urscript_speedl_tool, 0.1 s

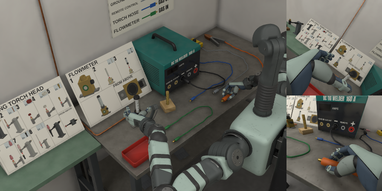R 376 1299 1493, -55 72 -42, -65 -5 76, 15, tips 13 26 104, 20 53 105, 5 54 105, -8 34 52. L -75 1026 1129, 15 23 96, 98 -12 -12, 81, tips 13 10 103, 18 -89 104, 3 -89 105, -11 -90 102. Base. Camera 1322, -4 65 76, 100 6 0

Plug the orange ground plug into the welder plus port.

speedl(in_tool([0.047, 0.050, -0.060, -0.25, 0.12, 0.38]), a=5) # right
rq_move(254) # right
set_thumb([-0.010, -0.031, 0.020]) # right
set_index([0.000, 0.018, 0.010]) # right
set_middle([-0.001, 0.019, 0.009]) # right
set_ring([0.000, 0.000, -0.009]) # right
speedl(in_tool([0.000, 0.000, 0.000, 0.00, 0.00, 0.00]), a=5) # left
rq_move(0) # left
set_thumb([0.000, 0.000, 0.000]) # left
set_index([0.000, 0.000, 0.000]) # left
set_middle([0.000, 0.000, 0.000]) # left
set_ring([0.000, 0.000, 0.000]) # left
set_base([0.000, 0.000, 0.00])
